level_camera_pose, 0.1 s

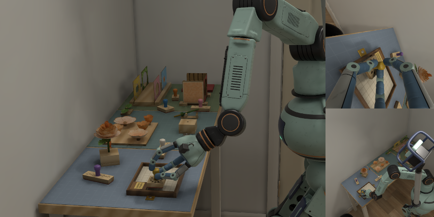R -42 638 1352, -84 54 -2, -28 -41 86, 15, tips 0 -13 146, 16 9 147, -12 8 146. Base. Camera 1502, -1 32 95, 100 4 0
R490659588416554498472459586015t500500500i500500500m500500500 B500500500

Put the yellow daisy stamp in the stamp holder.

R489661588416554498472459586000t500512494i481490490m517492490
